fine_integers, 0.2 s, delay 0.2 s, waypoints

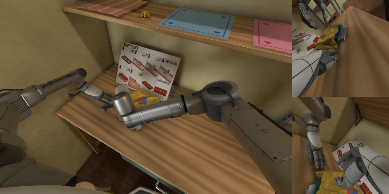R 558 286 131, 29 12 -95, 84 45 31, 42, tips 14 22 134, 26 80 137, 6 81 137, -11 80 132. L 585 476 -9, 9 1 -100, -14 99 0, 40, tips 30 -105 101, 29 -155 105, 4 -165 110, -19 -156 106. Base. Head 16 49. Camera 131 25 696, 63 18 -75, 28 -96 0
55842,28617,13118,15105,25075,3732,4233,1384,2196,13445,2638,8013,13681,564,8085,13686,-1108,8003,13198,58500,47572,-942,-2219,30476,80,3956,3040,-10453,10128,2858,-15521,10462,434,-16536,10987,-1877,-15630,10560,0,0,0,2796,8485

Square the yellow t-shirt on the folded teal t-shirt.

57032,29640,10825,11932,28042,1876,4667,1303,1835,13413,2530,8264,13597,663,8212,13527,-1105,8192,13193,58476,47639,-934,-2413,30419,172,3949,3007,-10413,10185,2851,-15518,10466,428,-16539,10982,-1872,-15643,10545,76,29,8,2806,8485
